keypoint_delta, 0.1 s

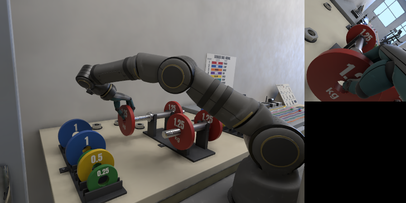R -96 187 691, 21 97 15, 79 -26 56, 8, tips 13 27 104, 20 47 105, 4 47 105. Base. Camera 301, 1 18 98, 100 -4 0

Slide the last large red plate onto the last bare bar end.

R501496500505498504493502495t503527487i497486494m500486492
